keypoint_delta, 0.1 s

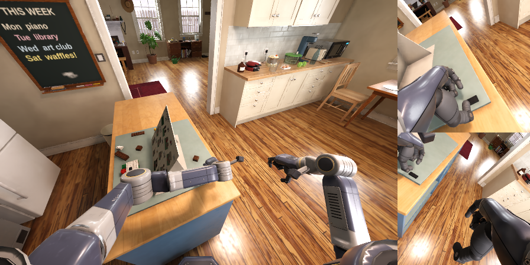R 353 541 334, 0 100 0, -31 0 95, 40, tips 15 9 116, 15 84 117, 6 44 75, -10 40 66, -22 39 59. L 93 640 409, 17 98 8, 40 1 -91, 15, tips 17 -26 107, 17 -69 108, 6 -43 74, -10 -41 66, -21 -39 60. Base. Camera 1555, 0 66 75, 100 0 0

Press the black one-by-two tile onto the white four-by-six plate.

R500500500502500496499500504t500500500m500500500r500500500l500500500 L500503500500499504503500496t500500500i500500500m500500500r500500500l501500500
